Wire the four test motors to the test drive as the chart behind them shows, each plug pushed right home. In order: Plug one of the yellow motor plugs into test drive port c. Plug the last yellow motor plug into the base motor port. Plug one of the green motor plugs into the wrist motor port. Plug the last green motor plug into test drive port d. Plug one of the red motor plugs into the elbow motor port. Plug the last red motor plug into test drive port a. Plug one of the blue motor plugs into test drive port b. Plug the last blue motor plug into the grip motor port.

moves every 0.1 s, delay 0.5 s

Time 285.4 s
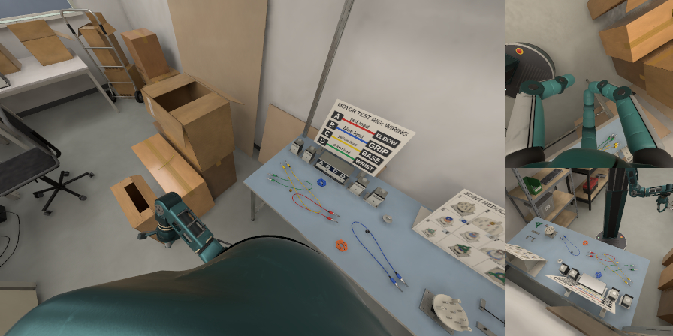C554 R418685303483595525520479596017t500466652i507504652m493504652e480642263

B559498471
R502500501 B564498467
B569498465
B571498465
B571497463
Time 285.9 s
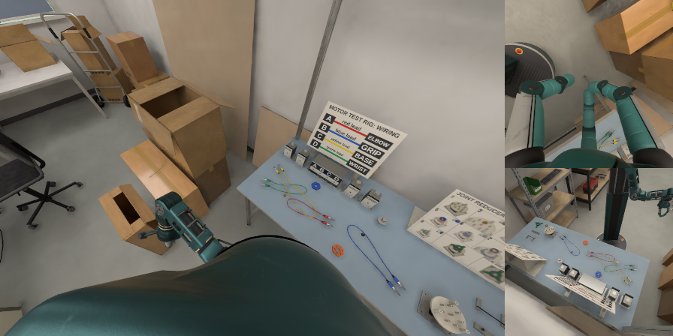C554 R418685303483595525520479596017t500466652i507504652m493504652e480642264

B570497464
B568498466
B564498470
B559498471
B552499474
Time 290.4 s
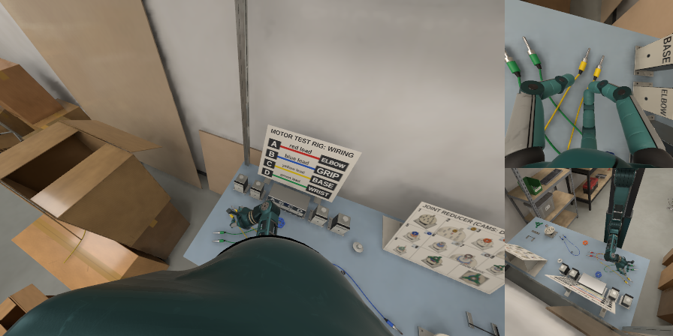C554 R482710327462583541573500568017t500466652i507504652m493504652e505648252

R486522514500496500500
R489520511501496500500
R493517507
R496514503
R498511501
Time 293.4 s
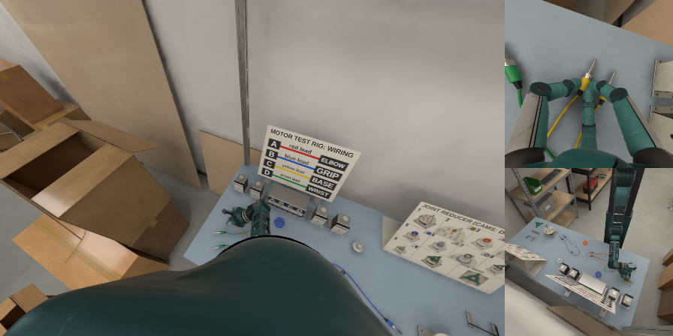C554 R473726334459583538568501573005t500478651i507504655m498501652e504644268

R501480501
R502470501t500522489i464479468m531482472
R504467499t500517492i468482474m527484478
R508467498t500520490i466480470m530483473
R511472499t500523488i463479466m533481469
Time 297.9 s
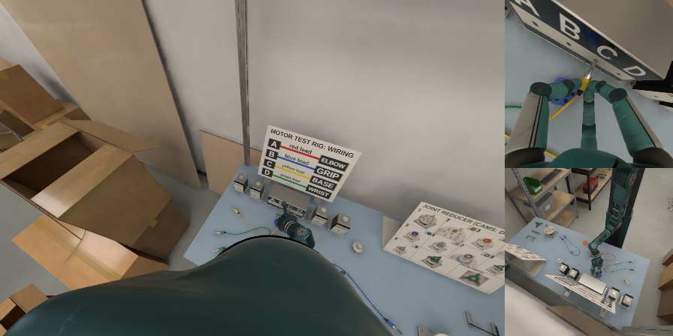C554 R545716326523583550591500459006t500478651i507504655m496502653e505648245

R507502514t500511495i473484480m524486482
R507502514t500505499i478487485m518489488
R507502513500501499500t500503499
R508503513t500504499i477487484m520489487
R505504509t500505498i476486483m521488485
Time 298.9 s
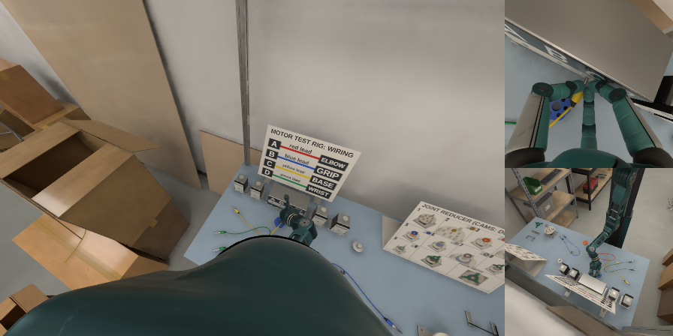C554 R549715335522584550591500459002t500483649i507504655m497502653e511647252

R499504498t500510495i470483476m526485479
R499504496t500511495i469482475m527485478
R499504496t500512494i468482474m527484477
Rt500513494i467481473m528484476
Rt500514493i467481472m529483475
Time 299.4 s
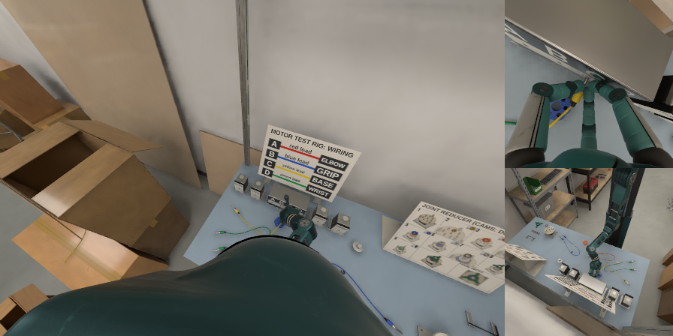C554 R549715334522583550591500459002t500483649i507504655m497502653e510648252

Ri466480471m530483474
Rt500515492i465480469m531482473
Rt500516491i464479468m531482471
Ri463479467m532482470
Rt500517490i463478465m533481469
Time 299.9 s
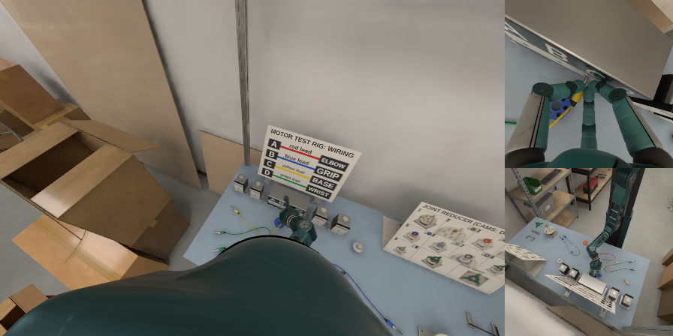C554 R549715333523583551591500459002t500483649i507504655m497502653e509648250

R498502496t500518490i462478464m534481468
R498500496i461478463m534480467
R499500498t500519489m535480466
R501500503
R503499507t500514493i466481471m530483474
R504499508t500508497i473484480m523487483
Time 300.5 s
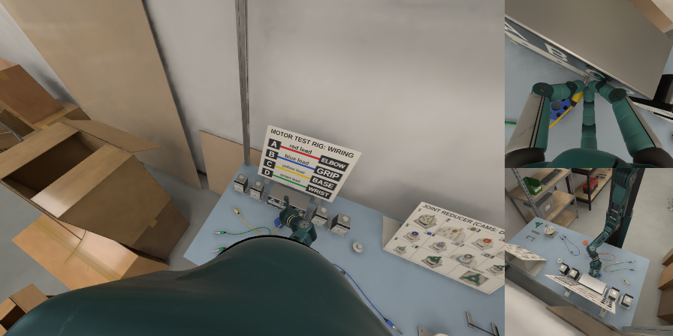C554 R549715333523583551591500459001t500483649i507504655m498501653e509648250

R505500508t500507497i474485480m522487483
Rt500509496i470483477m525485480
R502501503t500508496i470483473m525485477
R501501502t500510495i467481469m528484473
Rt500512493i465480465m530482469
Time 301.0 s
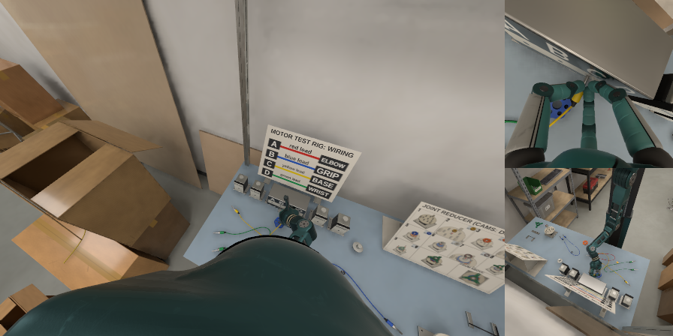C554 R548715333523584550591500459001t500484649i507504655m497502653e509648250

Rt500512493i464479464m532482468
R501501502
Rt500510494m532482469
Rt500488506i480488484m516491487
Rt500478507i508504500m497502499
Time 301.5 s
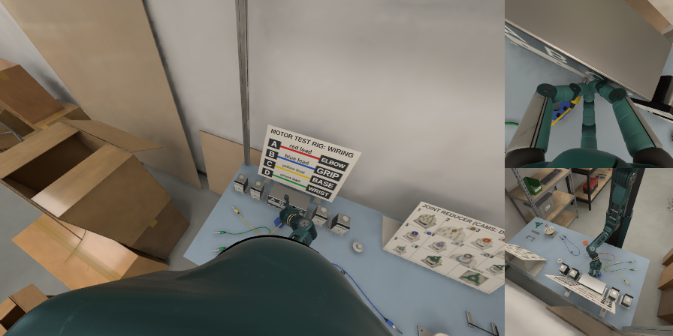C554 R549715334523583550591500459000t500491646i506504655m497501652e510648251

hold
Rt500478505i508504500
Rt500480501i506503499
Rt500490500i503502498
Rt500499500i501501499
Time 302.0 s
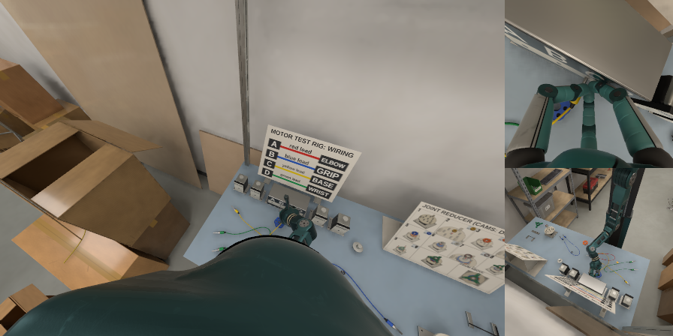C554 R549715334523583550591500459000t500490647i506504654m497502652e510648251

R503499503t500505500i500500501
Ri497498502
Rt500502500i494496500
Ri493496500
Ri495497500
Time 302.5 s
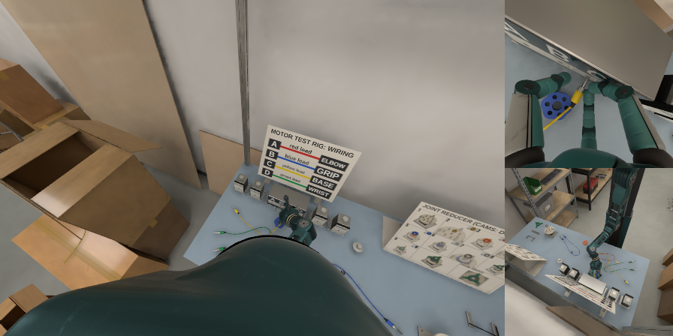C554 R548715334523584550591500459021t500460652i507504649m493504651e509648250

Ri497498500
Ri500500499
Ri505503500
R500500499501500500500i508504500
R499502493504501498500
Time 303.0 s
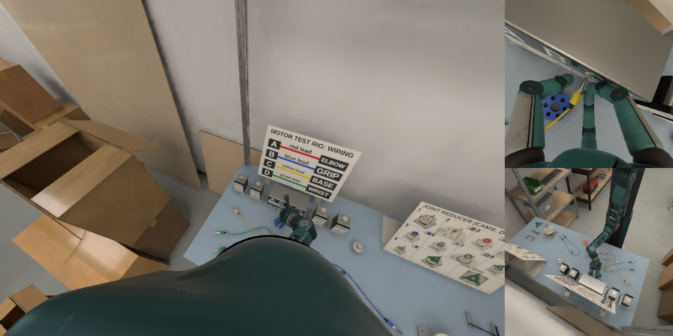C554 R549715334523583550591500459017t500465653i503502652m491505653e510648250

R498505487507502497500i508504500
R495507483508502496500i504502500
R494506484507502496500i498499500
R496504490i495497500
hold
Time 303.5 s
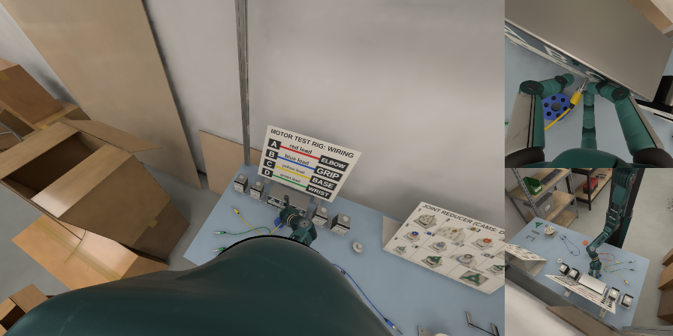C554 R549715334523583551591500459018t500465653i506503651m491505652e510648250

hold
hold
hold
Rt500501500i500500501m498501501
R500499500501500500500t500506500i496498500m502499501
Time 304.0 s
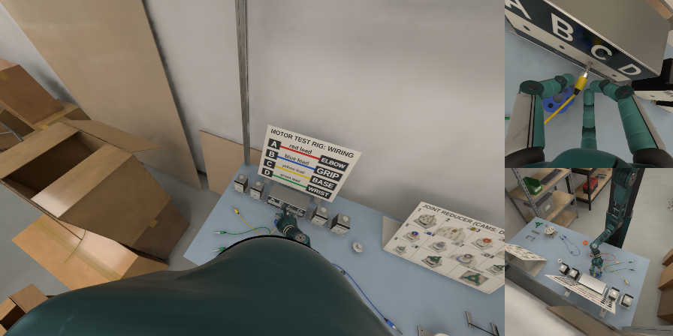C554 R547717327529576559590500456018t500465653i509505652m494504651e503648243

hold
Rt500506499m504498500
Rt500506500
hold
Rt500505500
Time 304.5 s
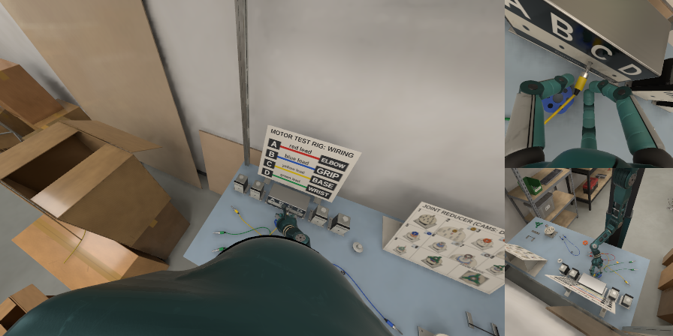C554 R547717327529576558590500456018t500465653i508505653m493504652e503648243

Rt500506497i489494493m510494494
Rt500515493i477487484m521488484
R501501501t500524487i468481471m531482472
Rt500525487i466480468m534480468
Ri466480468
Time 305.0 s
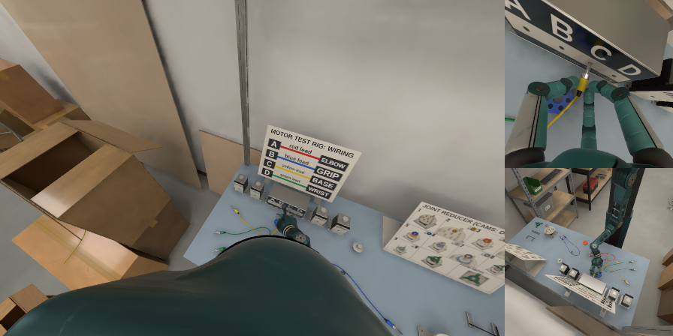C554 R547717327529575559590500456011t500474653i507504654m494504653e503648243

R501500500499500500500
R499499501497499501500
R497498502496499502500
R498497502495499503500
R500496502495498503500
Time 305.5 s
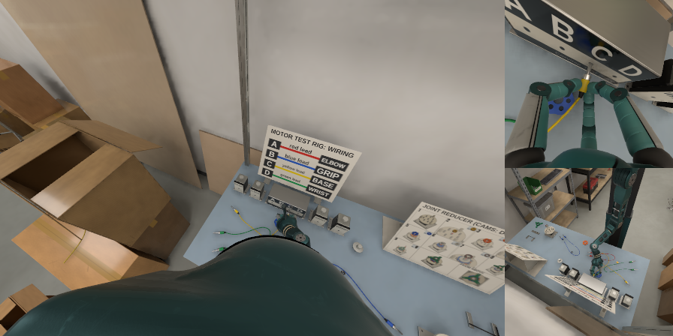C554 R547717328529575559590500456005t500479650i505503652m495503652e503648243

R502496505
R504497509
R506499513500500500500
R507500516
R508500517
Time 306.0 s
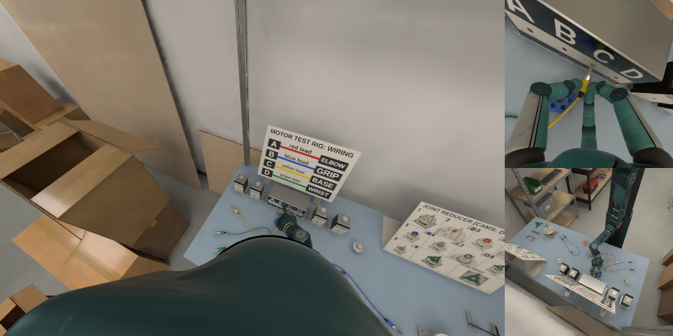C554 R546716328526580555591500457005t500479650i504503652m494503653e504648244

R509499517
R508498516
hold
hold
R504499507
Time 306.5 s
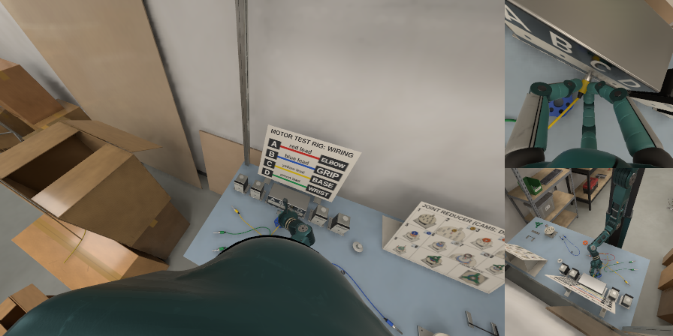C554 R547716332524582553591501458005t500479650i504502652m494503653e508648248

R503499505
R502499502
R501500499
R500500498
R499500498
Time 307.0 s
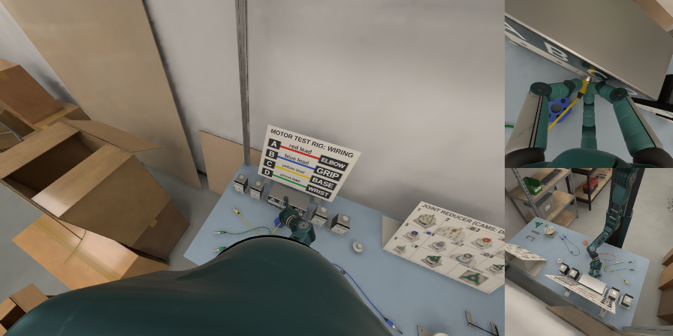C554 R549716334524582553591500459005t500479650i504502652m494503653e509648251

hold
hold
Rt500486500i501501499m500500499
Rt500487499
Rt500489497
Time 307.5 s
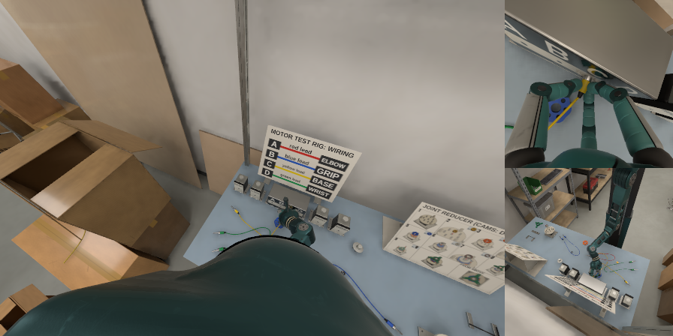C554 R548716333524581553591500458005t500479650i504502652m494503653e508648248

R500500499t500490500
Rt500496503
Rt500499504
hold
hold
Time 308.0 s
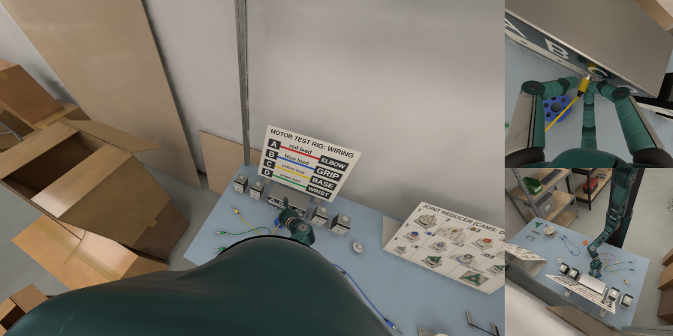C554 R548716333524581553591500458015t500469650i507504652m493504653e508648248

hold
hold
R495488493500497500500
R490475485500493500500
R482465482499487500500
R475461484499481500500
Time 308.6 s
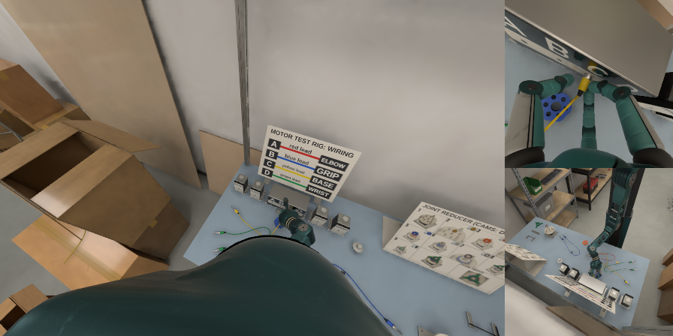C554 R548716332524581554591500458017t500465652i507504652m493504652e508648248

R464466492499476501500
R455476501499473501500
R450487510499471500500
R449495514499471500500
R449499515499471501500
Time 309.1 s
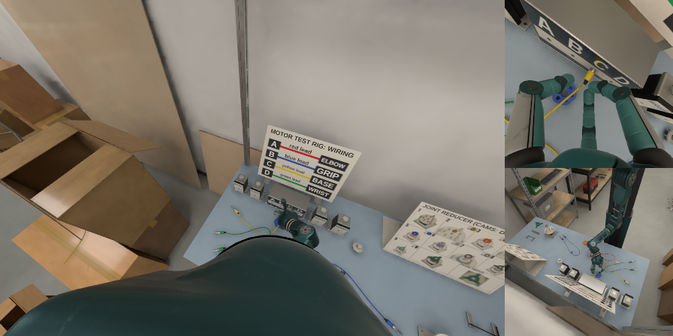C554 R543705327517581556596500471017t500465652i507504652m493504652e504648244

R449502515499471501500
R448509515500471500500
R449517514500472500500
R454524511499475501500
R461528508499480501500
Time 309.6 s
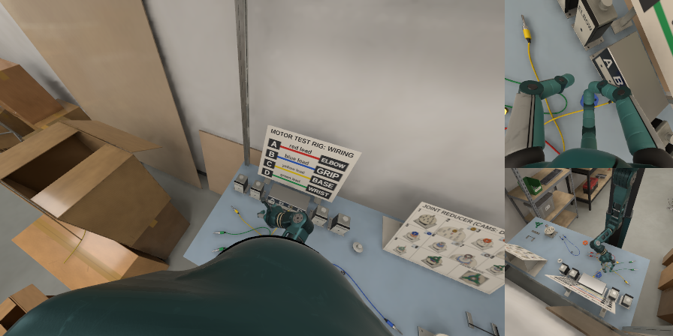C554 R518697329490582556598500518017t500465652i507504652m493504652e504648245

R471528504500487500500
R480524501500493500500
R490514500
hold
R500500500
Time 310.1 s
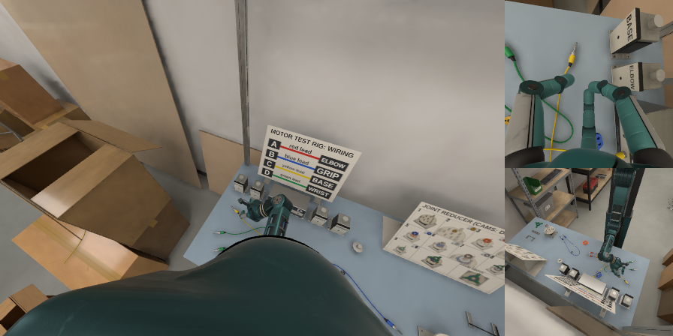C554 R493704335466583544579500561017t500465652i507504652m493504652e507647256

hold
R499501501
R494507505500499500500
R489514509500498500500
R488518511500497500500
R489519510500497500500
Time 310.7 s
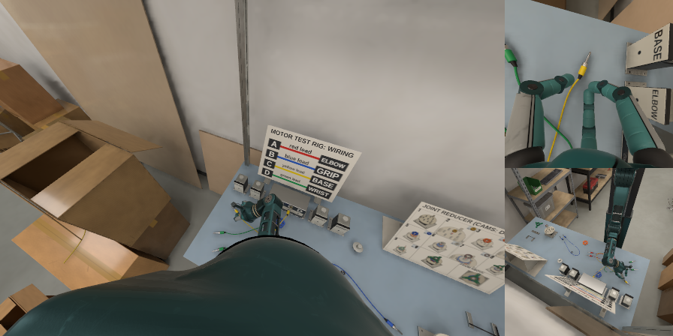C554 R485713336462583541573500568017t500465652i507504652m493504652e507646262

R493517508
R495514505500499500500
R497511502
R499509501
hold
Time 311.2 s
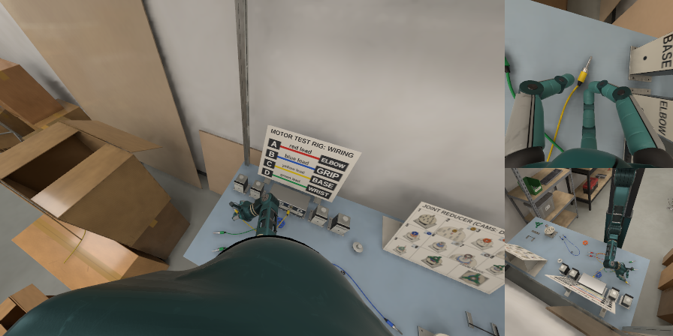C554 R482717339461583540572500570017t500465652i507504652m493504652e507644268

R500502500m502499499
Rm501499499
hold
R500501500t500502500i498499500m501499501
R501500500t500505500i496498500m502499501
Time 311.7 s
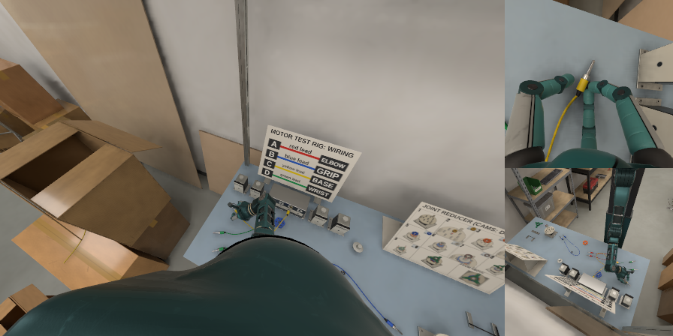C554 R479725341460583539570501571017t500465652i507504652m493504652e507641276

R502500501
R502502501t500505500
R501505501t500505500
R500505500t500505500
R500505500t500505501
Rt500505500
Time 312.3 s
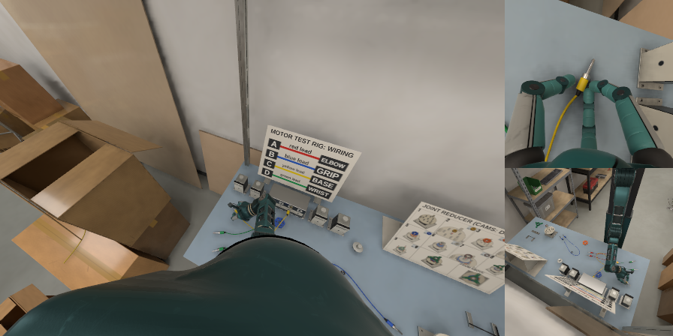C554 R480725341460583539570500571015t500468652i508505654m495503652e507641276

Rt500501499
R500506500t500511496i482490489m512493492
Rt500522489i470483476m524486480
Rt500529485i463478465m531482470
R500505500
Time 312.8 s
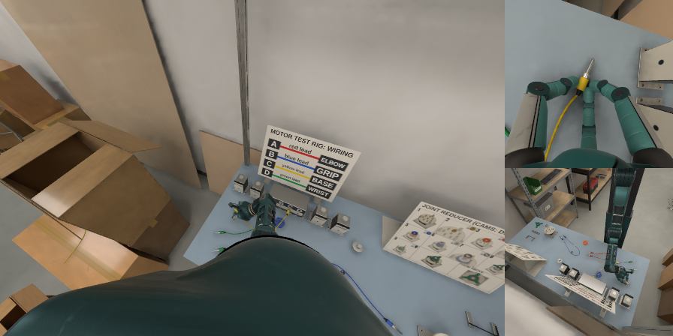C554 R480725342459582539570501571011t500473653i509505655m496502652e508641278

hold
Rt500524487
hold
hold
hold
